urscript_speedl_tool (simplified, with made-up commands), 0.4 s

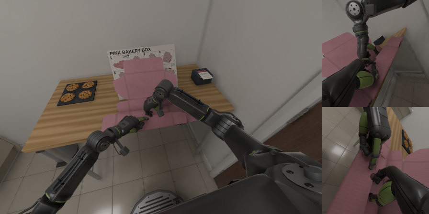R -35 536 443, 27 93 24, -96 25 11, 34, tips 15 22 124, 24 72 125, 6 71 125, -10 41 66, -22 39 60. L -116 547 347, 26 90 36, -50 44 -74, 0, tips 33 -78 95, 29 -111 121, 5 -40 64, -10 -38 59, -22 -38 55. Base. Head -17 48. Camera 1422, 0 74 67, 100 0 0

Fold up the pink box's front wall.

right: speedl(in_tool([-0.003, 0.002, 0.003, 0.00, 0.00, 0.00]), a=5)
right: rq_move(162)
right: set_thumb([0.000, 0.000, 0.000])
right: set_index([0.000, 0.000, 0.000])
right: set_middle([0.000, 0.000, 0.000])
right: set_ring([0.000, 0.000, 0.000])
right: set_little([0.000, 0.000, 0.000])
left: speedl(in_tool([0.031, 0.030, -0.058, 0.41, 0.02, 0.02]), a=5)
left: rq_move(255)
left: set_thumb([0.000, 0.000, 0.000])
left: set_index([-0.001, 0.003, 0.002])
left: set_middle([0.000, 0.000, 0.000])
left: set_ring([0.000, 0.000, 0.000])
left: set_little([0.000, 0.000, 0.000])
set_base([0.000, 0.000, 0.000])
set_head([0.00, 0.00])
